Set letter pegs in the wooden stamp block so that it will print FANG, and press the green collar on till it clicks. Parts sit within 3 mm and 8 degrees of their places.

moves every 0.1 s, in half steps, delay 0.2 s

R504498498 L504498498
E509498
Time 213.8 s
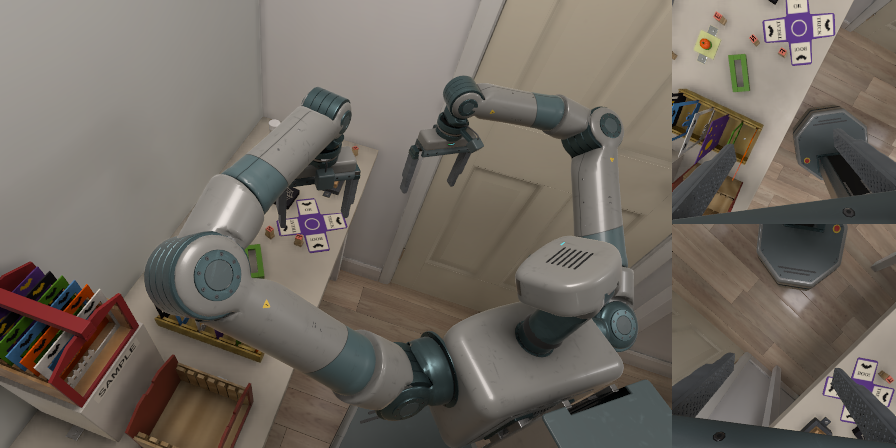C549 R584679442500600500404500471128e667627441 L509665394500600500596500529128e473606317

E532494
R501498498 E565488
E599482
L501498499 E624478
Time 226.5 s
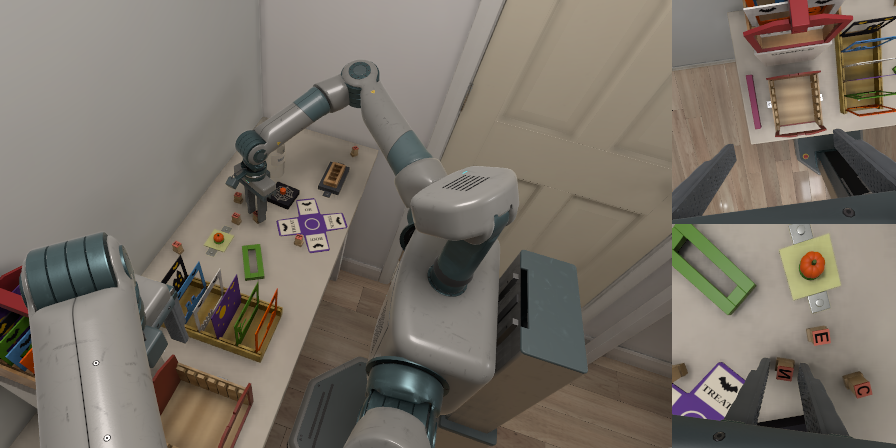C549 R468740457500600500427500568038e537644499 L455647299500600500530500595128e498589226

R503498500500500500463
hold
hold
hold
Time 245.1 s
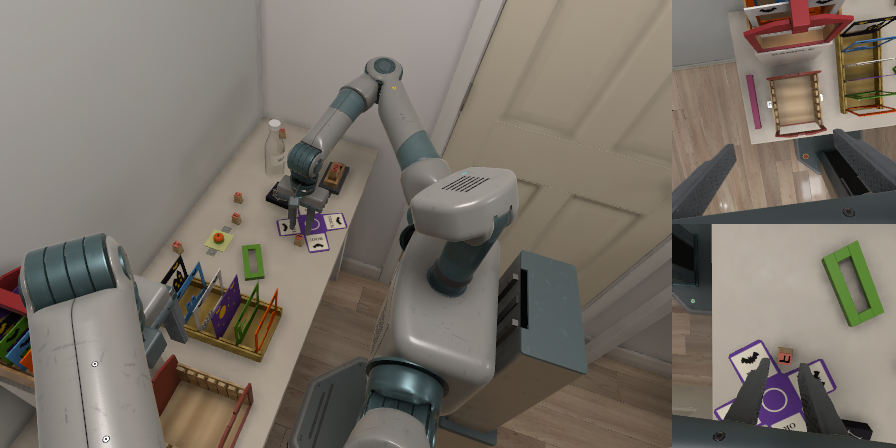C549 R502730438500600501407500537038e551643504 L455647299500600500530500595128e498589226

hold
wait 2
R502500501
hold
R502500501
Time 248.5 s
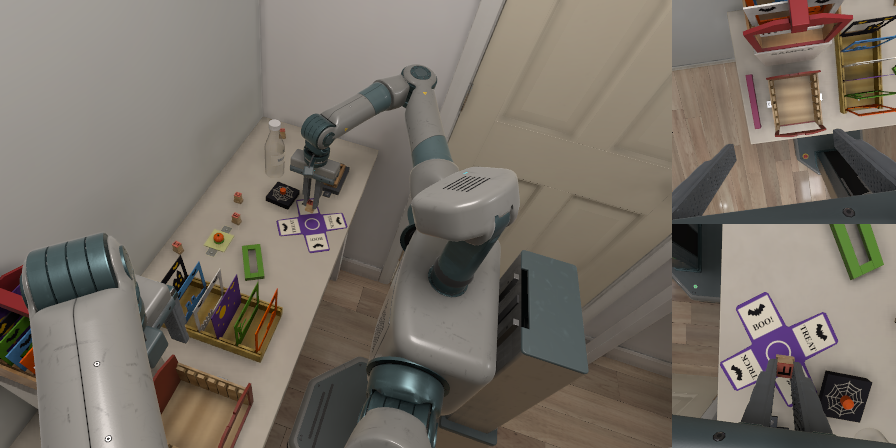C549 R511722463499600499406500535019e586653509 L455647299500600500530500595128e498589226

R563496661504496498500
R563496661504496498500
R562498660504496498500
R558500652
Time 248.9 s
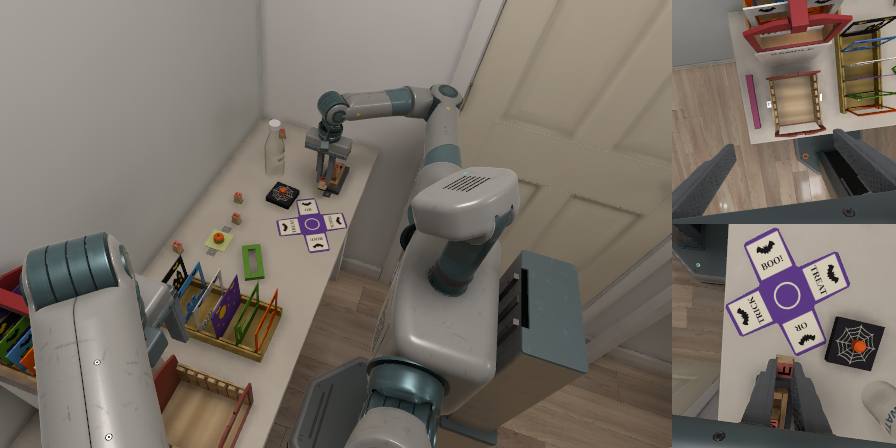C549 R520722488499600499406500533019e605663507 L455647299500600500530500595128e498589226

R553504638503496500500e541530486
R542514607
R530520573
R517518541
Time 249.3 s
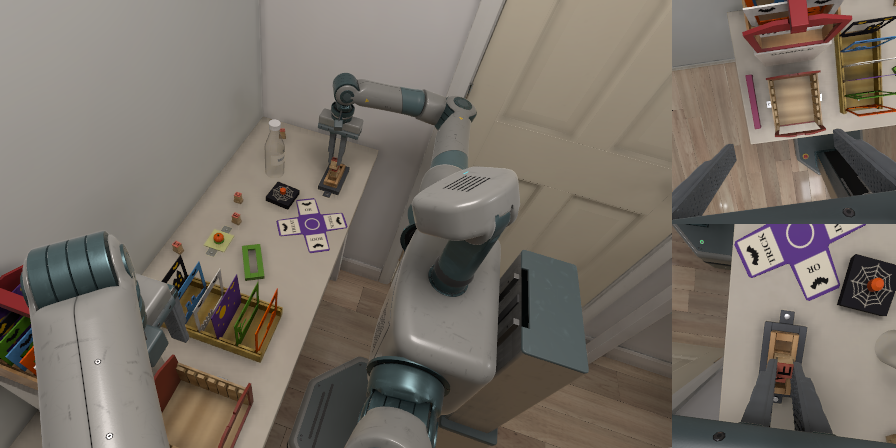C549 R529722511499600499405500531019e613668504 L455647299500600500530500596128e498590226

hold
hold
hold
R501498498
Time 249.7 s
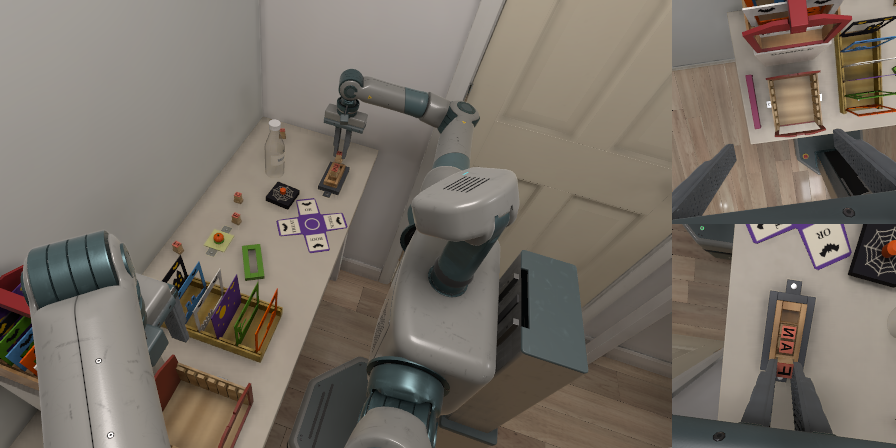C549 R532725519500600500405500530019e615669504 L455647299500600500530500595128e498590226

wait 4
R501496496
hold
hold
hold
R500498497
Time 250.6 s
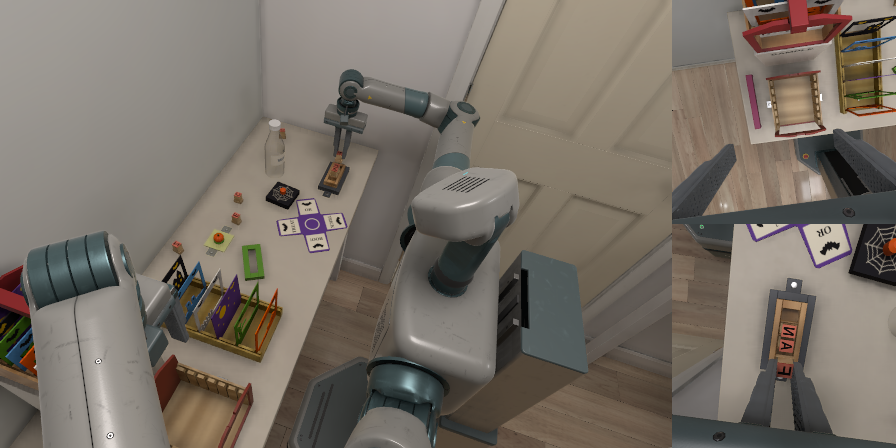C549 R532725519500600500405500531019e615669504 L455647299500600500530500595128e498590226

R500502497
R502506497
R502510497
R502510497
R501512498
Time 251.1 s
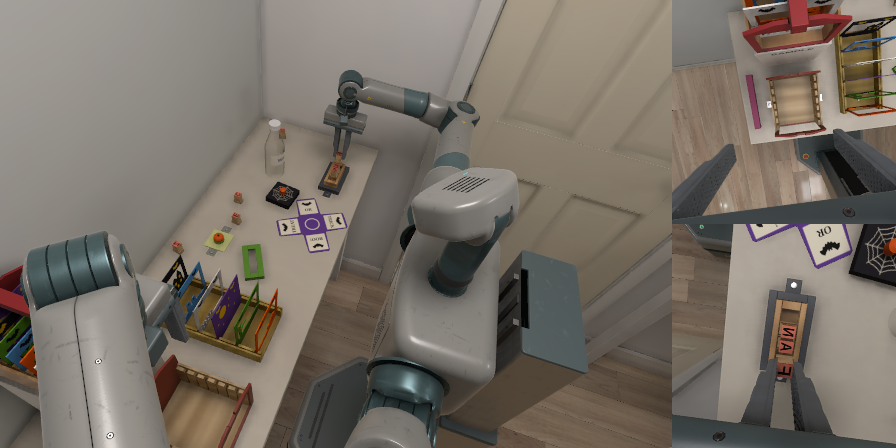C549 R532726518500600500405500531019e615670504 L455647299500600500530500595128e498590226

R501512498
R501512498
R502512497
R502512497
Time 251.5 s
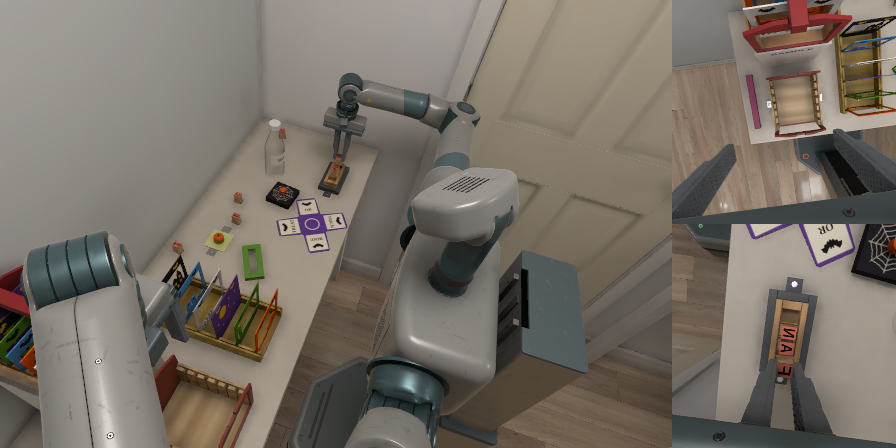C549 R532728518500600500405500531019e615670504 L455647299500600500530500595128e498590226

R502512497
R500512497
R500512497
R500512497
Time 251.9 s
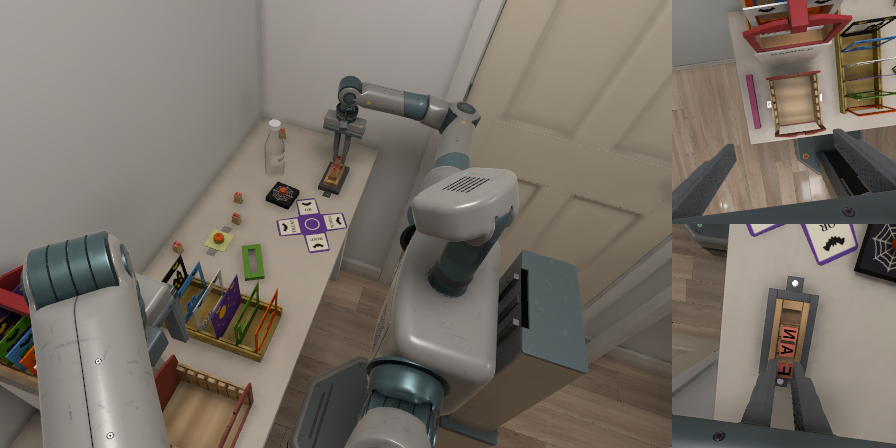C549 R532731518500600500405500531019e615670503 L455647299500600500530500595128e498590226

R501510498
R501510498
R501512498
R502512497
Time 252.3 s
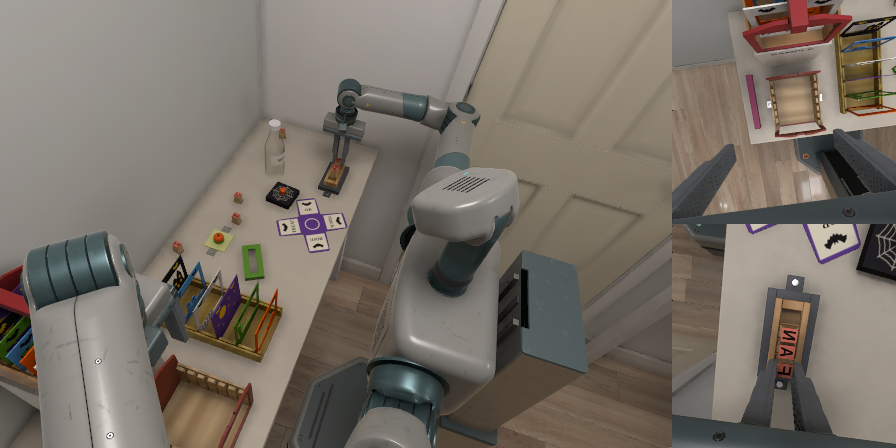C549 R532733518500600500405500531019e615670503 L455647299500600500530500595128e498590226

R502512497
R501512498
R501512498
hold
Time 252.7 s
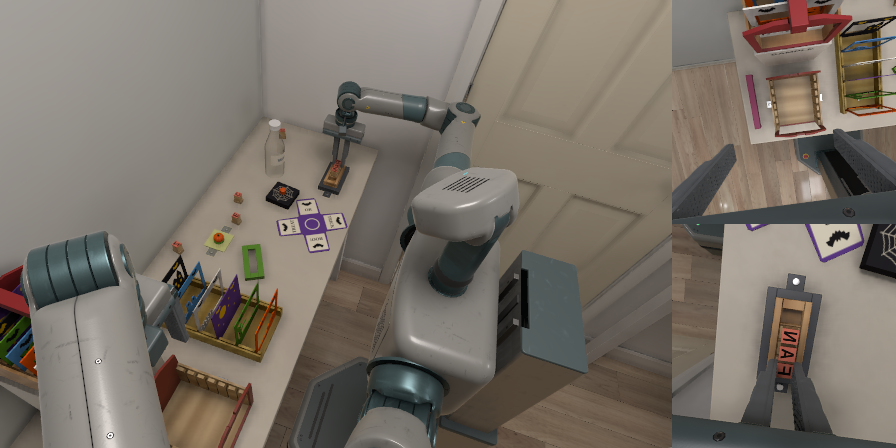C549 R532735518500600500405500531019e615670503 L455647299500600500530500595128e498590226

R501498498
hold
hold
hold
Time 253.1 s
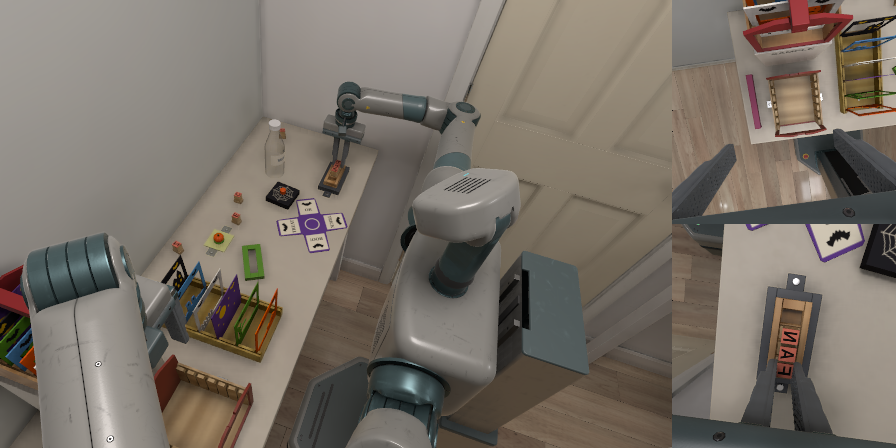C549 R532735518500600500405500531019e615670504 L455647299500600500530500595128e498590226

hold
hold
R501498498500500500513
hold
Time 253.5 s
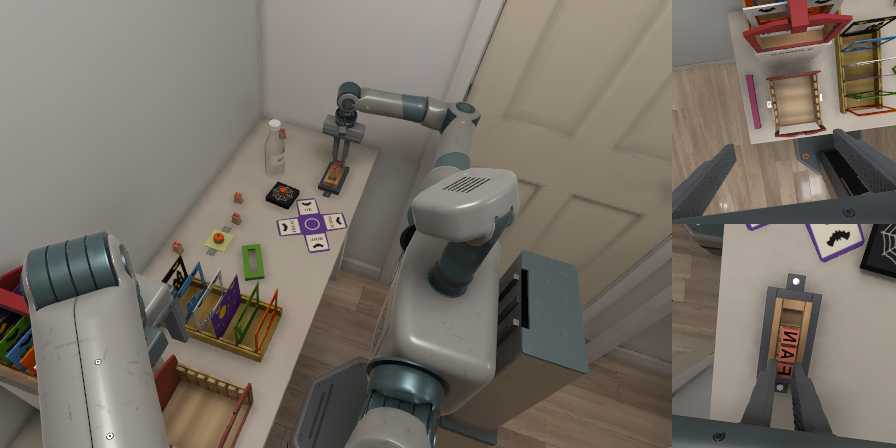C549 R532735518500600500405500531019e615670503 L455647299500600500530500595128e498590226

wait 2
R501494498
R501478498
R497458500
R483434512500494500500
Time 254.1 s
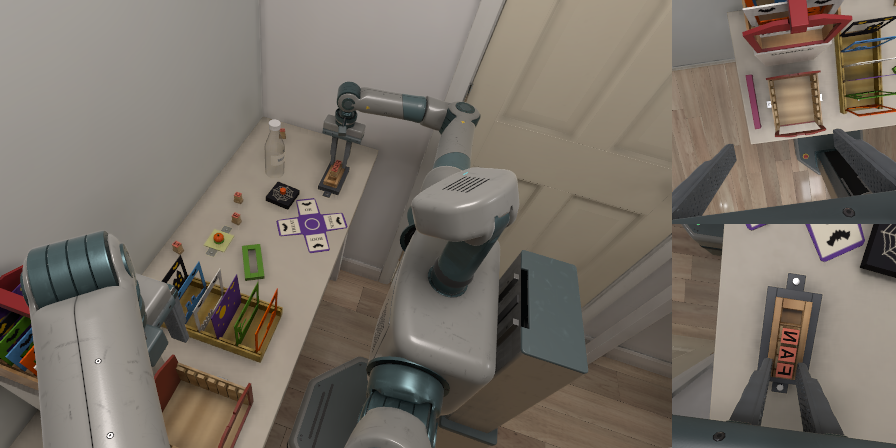C549 R532735518500600500405500531032e615670503 L455647299500600500530500595128e498590226

R463420529500490500500
R430432555500482500500
R405454579500474500503
R387478592501470498500
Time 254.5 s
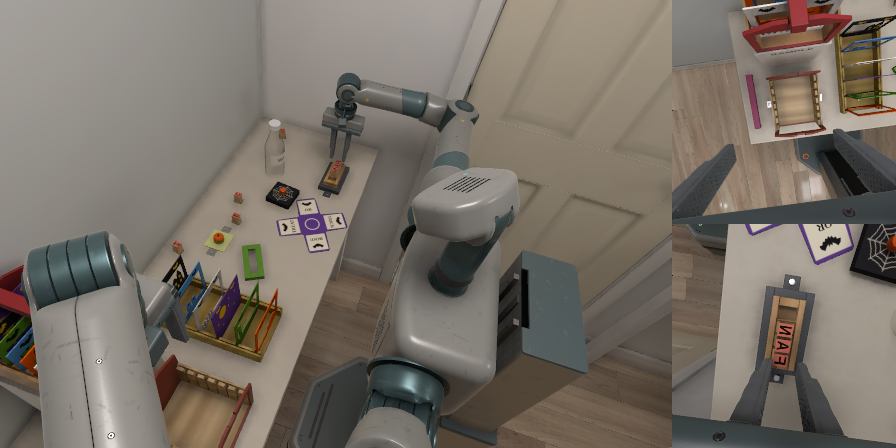C549 R528725521500600500404500528032e610666505 L455647299500600500530500595128e498590226

R378492601503468500500e354438520
R377500602502466501500e345444513
R377502605503466502500e336452504
R381502600503468502500e332462493
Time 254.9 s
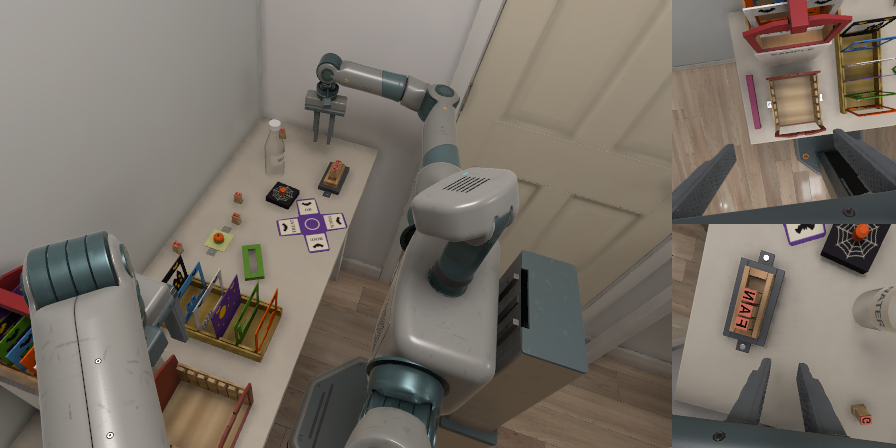C549 R511722536501600499401501512035e588657509 L455647299500600500530500595128e498589226

R386504597503468502503
R397508585504472501500
R414514573504476501500
R426522561504480501500
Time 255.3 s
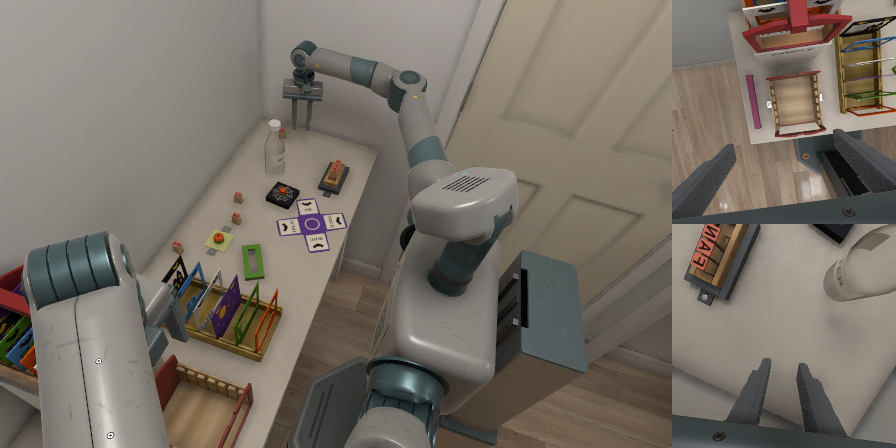C549 R493722552500600498400500494038e562652507 L455647299500600500530500595128e498590226

R446532547503484502500
R464542531
R482538517
R492524507503498500500
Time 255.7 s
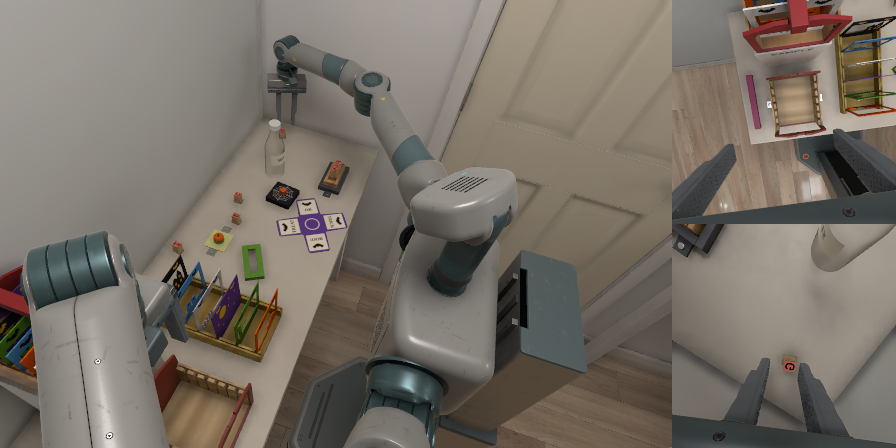C549 R481726561500600499401500484038e541656502 L455647299500600500530500595128e498590226

hold
hold
hold
hold
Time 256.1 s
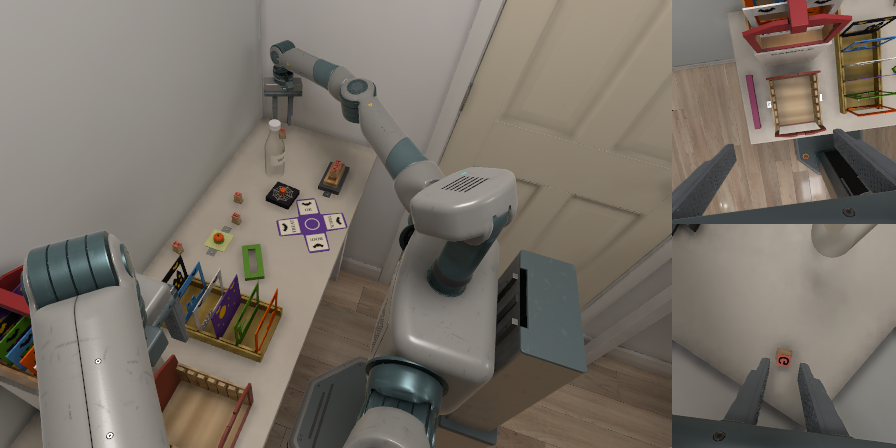C549 R479730563500600500402500482038e537658501 L455647299500600500530500595128e498590226

hold
hold
R504496498
R505496496
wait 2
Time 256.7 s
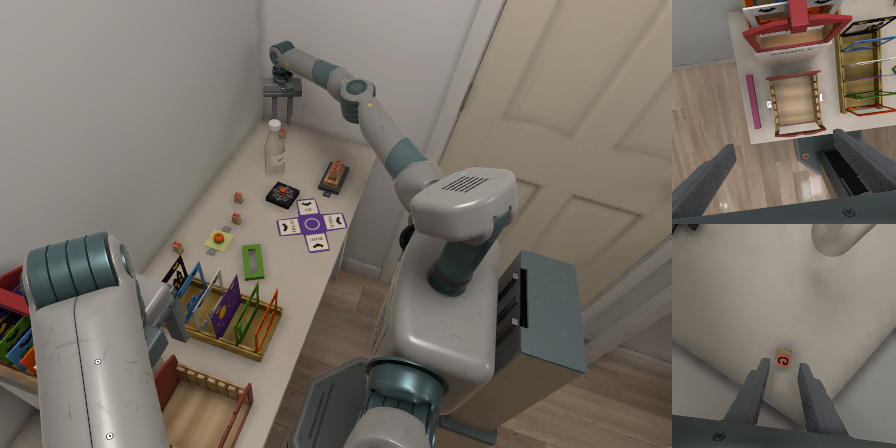C549 R479730563500600500402500482038e537658501 L455647299500600500530500595128e498590226

hold
R502520497500506500500
R503542500500512500500
R503556500
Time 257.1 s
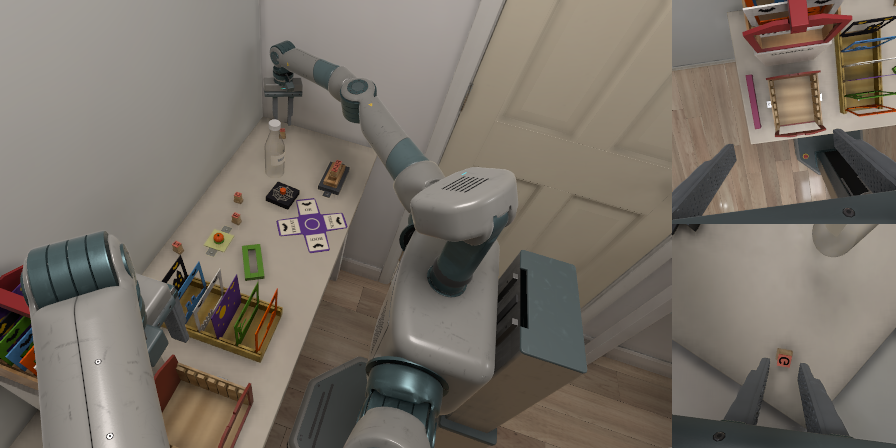C549 R479731563500600500402500483038e538658501 L455647299500600500530500595128e498590226

R501552498
R502536497
hold
hold
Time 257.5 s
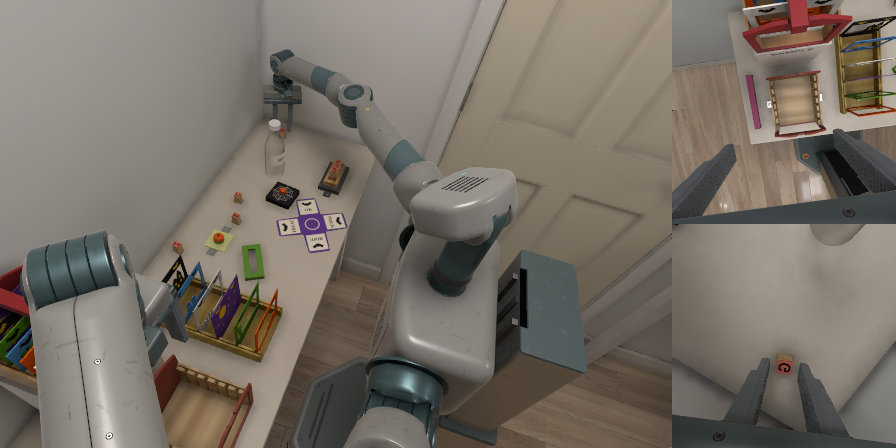C549 R479740563500600500401500487038e536663500 L455647299500600500530500595128e498590226

hold
hold
R502496497500500500463
hold
hold
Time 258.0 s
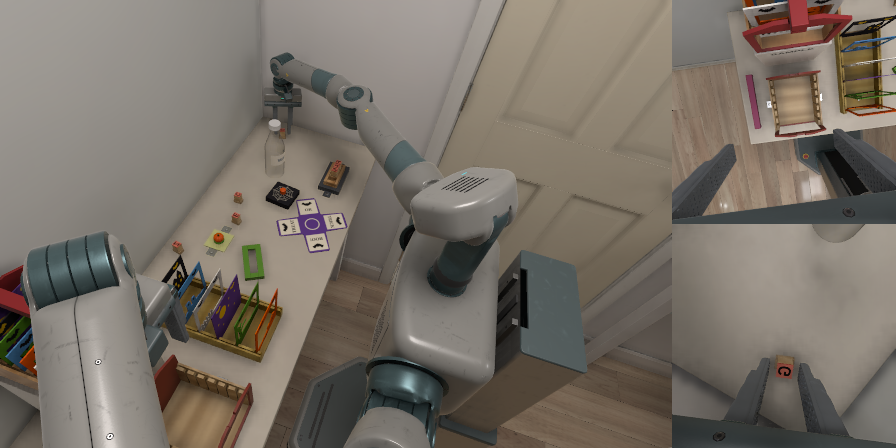C549 R479740563500600500401500487038e537664500 L455647299500600500530500595128e498590226

hold
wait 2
R502472497
R504444495502504501500
R511410486502518501500
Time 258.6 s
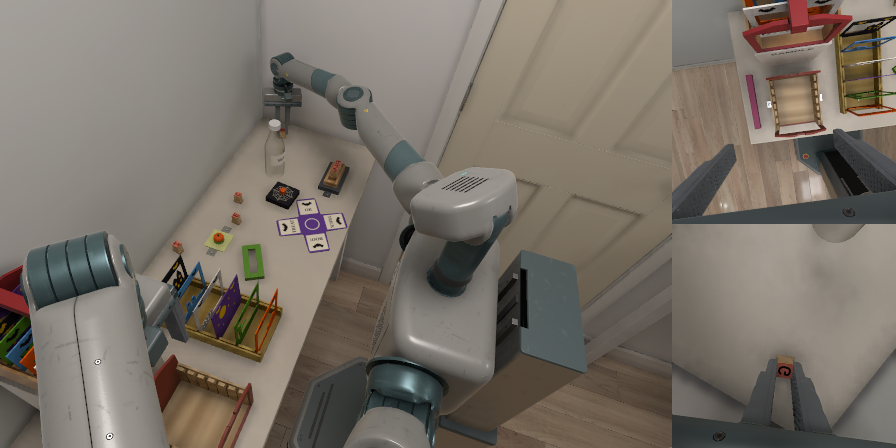C549 R479740563500600500401500487019e536663500 L455647299500600500530500595128e498590226

R521394473500538500500
R533408457500562500500
R541438446500582500500
R547470438498596499500e599472522
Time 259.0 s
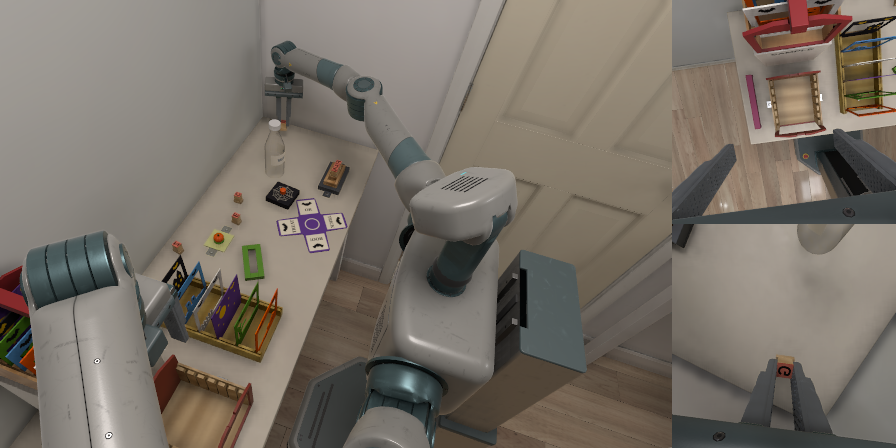C549 R481726561500600501400500504019e545655504 L455647299500600500530500595128e498590226

R548486436497602500500e594482519
R548494434497604500500
R548496434499604502500
R548496434499604502500
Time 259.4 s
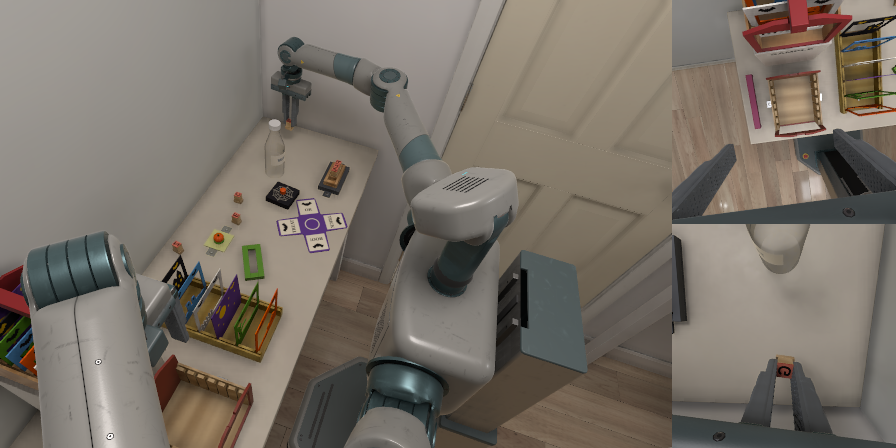C549 R489722552500600501415500553019e562651507 L455647299500600500530500595128e498590226

R550496435499604502500
R550496435497604500500
R550496435498604499500
R548494434498604499500
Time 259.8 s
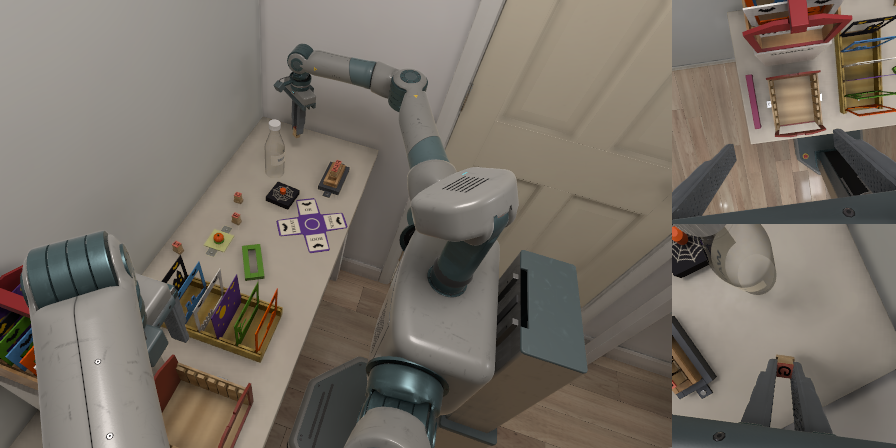C549 R496722542500600501457499590019e575652509 L455647299500600500530500595128e498590226

R548494434498604499500
R547494435500604500500e560510498
R550496435500604500500
R548496436500604500500
